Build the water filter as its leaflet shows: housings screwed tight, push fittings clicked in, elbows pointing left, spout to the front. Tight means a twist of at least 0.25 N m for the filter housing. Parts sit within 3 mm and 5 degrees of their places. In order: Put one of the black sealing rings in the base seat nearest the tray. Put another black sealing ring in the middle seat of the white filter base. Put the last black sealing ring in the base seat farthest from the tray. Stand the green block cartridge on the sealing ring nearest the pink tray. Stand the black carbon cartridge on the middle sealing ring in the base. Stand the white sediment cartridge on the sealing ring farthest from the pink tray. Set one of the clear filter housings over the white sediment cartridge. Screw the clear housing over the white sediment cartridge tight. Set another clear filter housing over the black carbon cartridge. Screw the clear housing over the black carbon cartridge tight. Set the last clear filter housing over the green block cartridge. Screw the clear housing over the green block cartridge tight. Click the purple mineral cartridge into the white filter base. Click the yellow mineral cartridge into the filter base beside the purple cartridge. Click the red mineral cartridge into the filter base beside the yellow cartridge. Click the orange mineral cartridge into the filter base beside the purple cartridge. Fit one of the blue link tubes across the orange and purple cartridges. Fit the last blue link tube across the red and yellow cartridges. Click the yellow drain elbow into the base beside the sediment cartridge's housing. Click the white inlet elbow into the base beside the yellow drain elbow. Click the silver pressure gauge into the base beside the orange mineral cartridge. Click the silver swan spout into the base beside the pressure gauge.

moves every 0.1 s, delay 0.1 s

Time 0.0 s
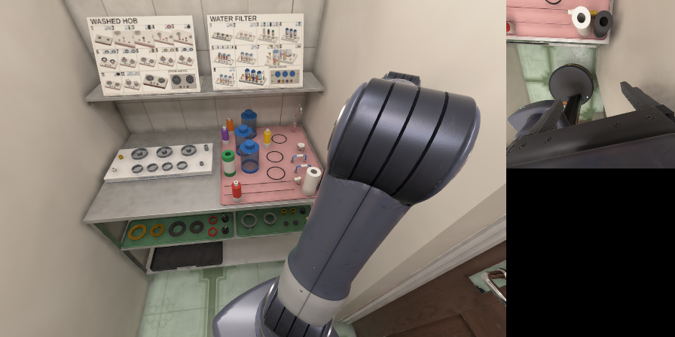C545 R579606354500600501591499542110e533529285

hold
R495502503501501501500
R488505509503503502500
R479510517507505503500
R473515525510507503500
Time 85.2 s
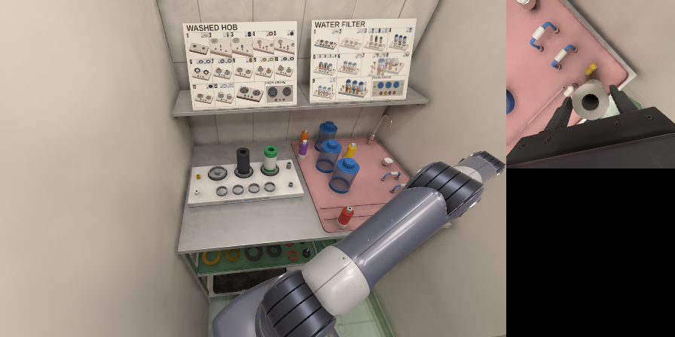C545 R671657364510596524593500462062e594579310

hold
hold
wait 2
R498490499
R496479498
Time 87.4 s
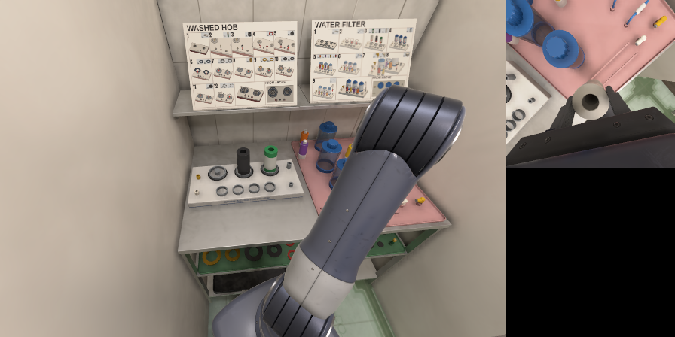C545 R601631372509598518592499461057e548537302

R449496510
R449496510
R448497510
R448497510500500501500
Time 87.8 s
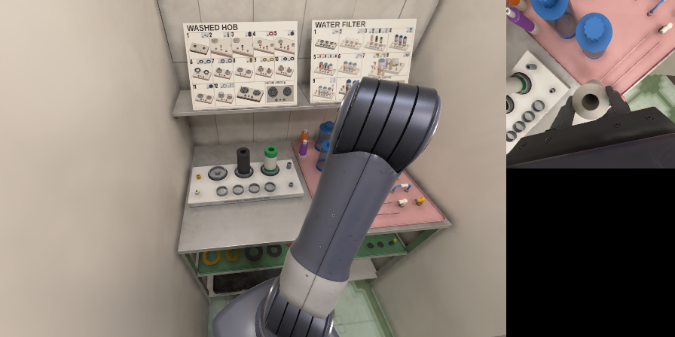C545 R575629378509598518592499461057e536533299

R448497509
R448498509
R448499510
R448499510499500501500
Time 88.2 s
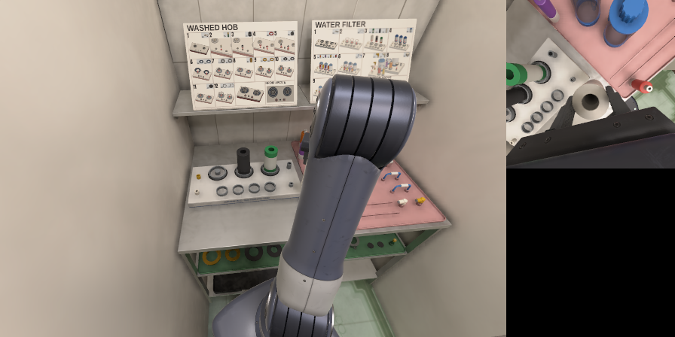C545 R555628382508598518592500461057e531533299

R448499509
R448499509
R448499510
R449500510
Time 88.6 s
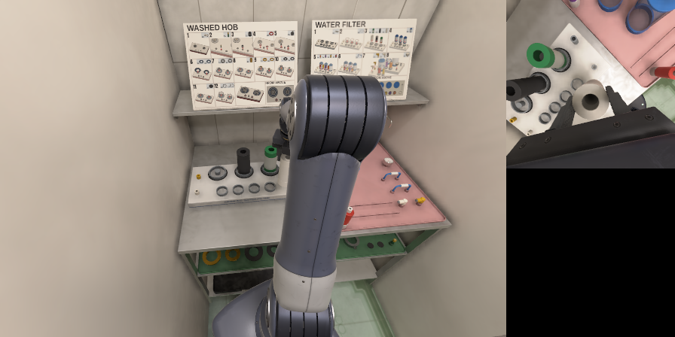C545 R532628386508598517592500461057e524533301

R448501509
R448500510
R449500511
R449501512
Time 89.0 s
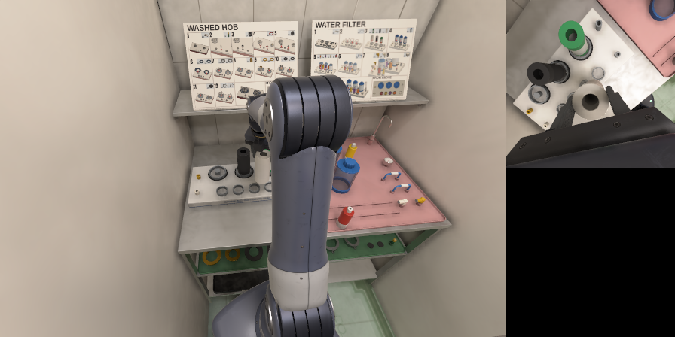C545 R509628391507598517592500461057e517535306

R450502514
R450503518501499500500
R452505521502499500500
R456506524503500500500
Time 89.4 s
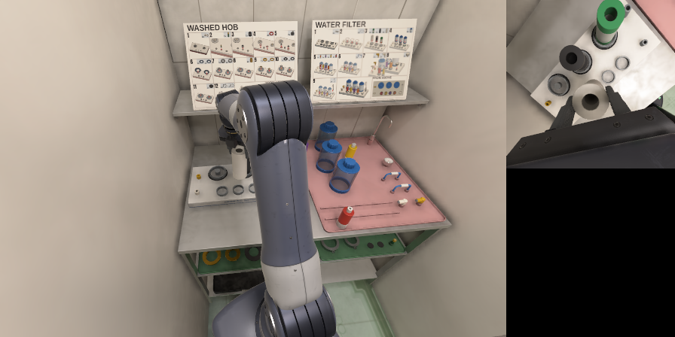C545 R486629398508598517592500462057e507541314

R458508527504500499500
R461511528504500499500
R469514525504500499500
R478516520
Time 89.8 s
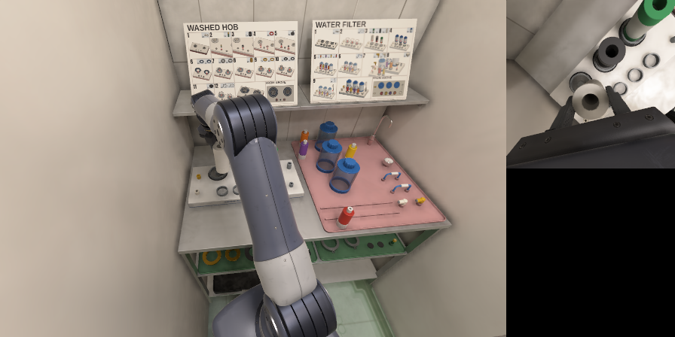C545 R467633410509597522592500461057e497551324

R488514511502500500500
R495512505
R499506501
hold
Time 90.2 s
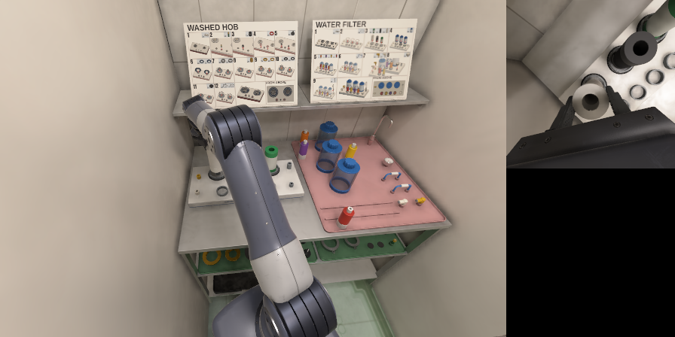C545 R461640416510596524592500461057e492558329

hold
hold
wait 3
R503499499
hold
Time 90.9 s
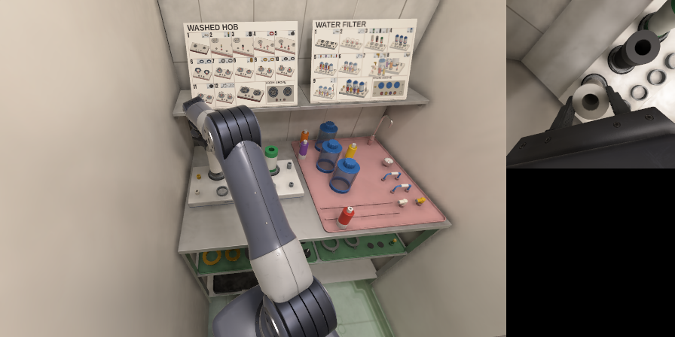C545 R461640416510596524592500461057e491559330

hold
hold
R501505499
R501511499
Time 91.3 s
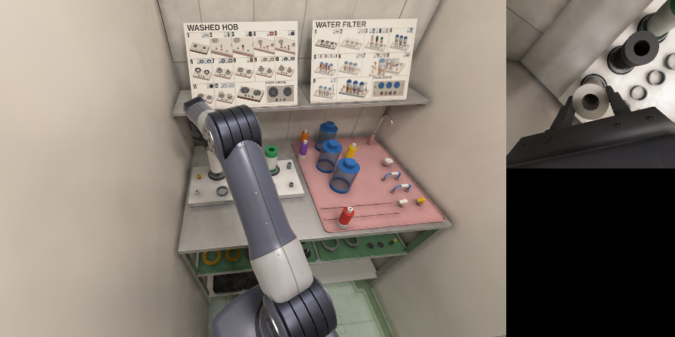C545 R461640416510596524592500461057e492558330

R501514500
R501513500
R501511499
R501509499
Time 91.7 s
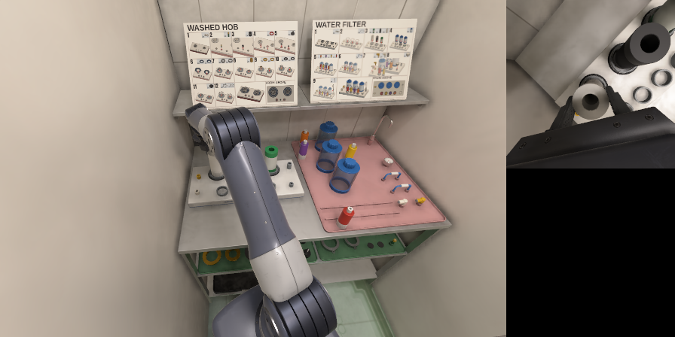C545 R461647416510597524592500461057e491560331

R501505499
hold
hold
R500501499500499500519
hold
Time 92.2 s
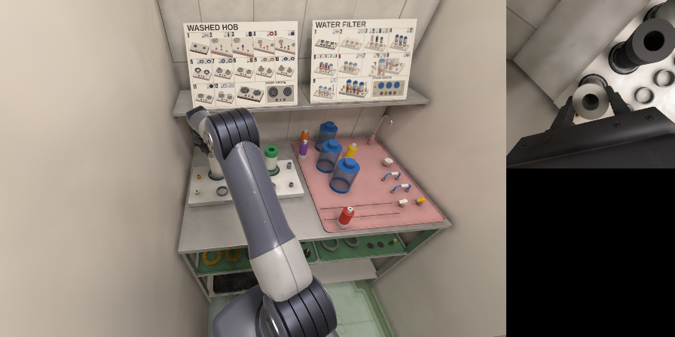C545 R461648416510596524592501461057e491561331

R501500500
R501498500
hold
hold
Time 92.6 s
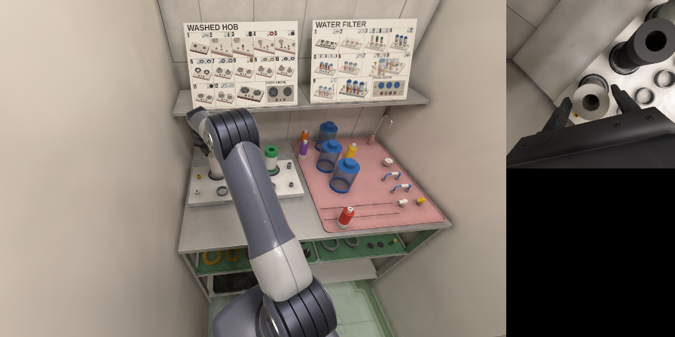C545 R461649416510596525593500462076e491561332

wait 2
R500492497
R499484496
R499480495
R500480494
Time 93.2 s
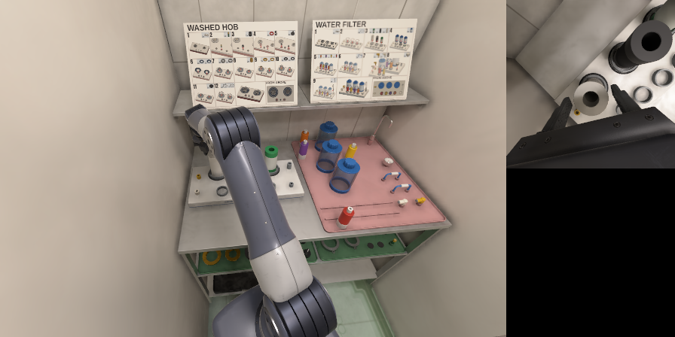C545 R461645415509596525593501462076e491559330

R505476495
R513475495501500500500
R528476499502499500500
R542480502501498499500
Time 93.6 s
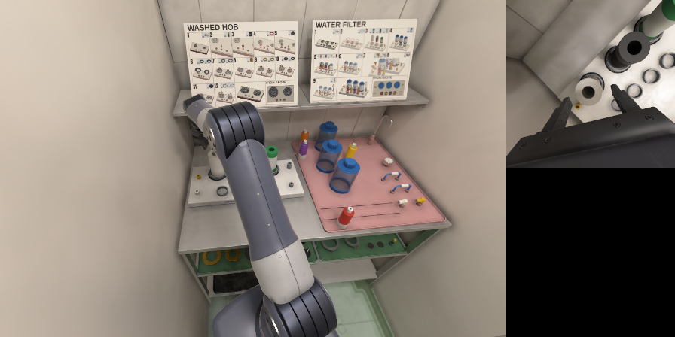C545 R464634413509596526593501462076e496552325

R550486504501497499500
R552492505502497499500
R553495505502497499500
R553497505502497499500
